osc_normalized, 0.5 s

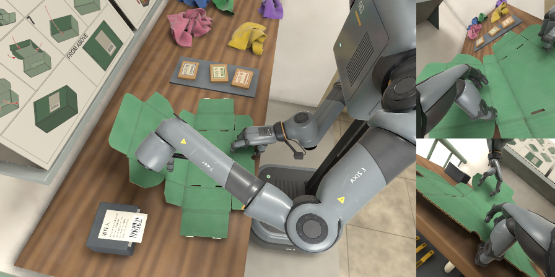R 351 87 20, 42 5 -91, 90 11 43, 33, tips 17 12 110, 27 80 112, 6 44 75, -13 41 67. L 573 176 91, -1 1 -100, -19 98 1, 62, tips 17 -8 124, 27 -86 124, 6 -86 124, -16 -87 121. Base. Camera 424 581 808, 5 -56 -83, -99 -11 2

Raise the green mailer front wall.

[0.006, 0.001, -0.002, -0.004, 0.003, -0.012, 0.31, 0.000, 0.000, 0.000, 0.000, 0.000, 0.000, 0.000, 0.000, 0.000, 0.000, 0.000, 0.000, -0.542, -0.012, -0.217, 0.000, 0.000, -0.014, -0.29, 0.000, 0.000, 0.000, 0.000, 0.000, 0.000, 0.000, 0.000, 0.000, 0.000, 0.000, 0.000, 0.000, 0.000, 0.000]
